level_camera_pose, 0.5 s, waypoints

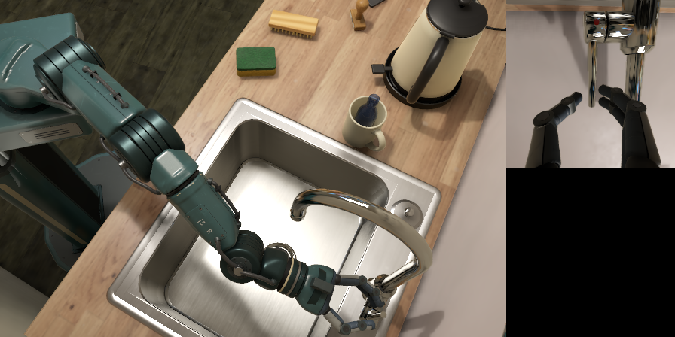R 188 741 76, 91 21 -36, 37 0 93, 21, tips 0 -19 122, 10 17 123, -10 17 123. Camera 1790, 0 91 41, 100 0 0
R547685269591521464537500593021t500500500i500500500m500500500

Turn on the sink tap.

R553687266589521460541500591022
